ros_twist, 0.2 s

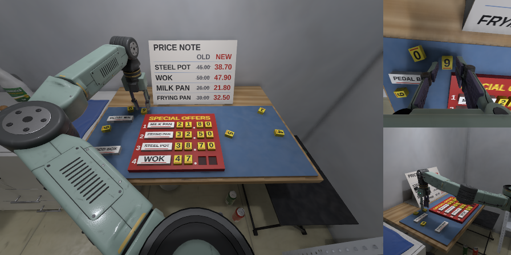R 753 274 55, 0 0 -100, 16 -99 0, 38. Base. Head 4 46. Camera 236 6 461, 69 5 -72, 8 -100 0

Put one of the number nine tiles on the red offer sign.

twist: {linear: {x: -0.002, y: 0.000, z: -0.054}, angular: {x: 0.00, y: 0.00, z: -0.02}}
gripper: {position: 0.038}
cmd_vel: {linear: {x: 0.000, y: 0.000}, angular: {z: 0.00}}
head: {pan: 0.00, tilt: 0.00}
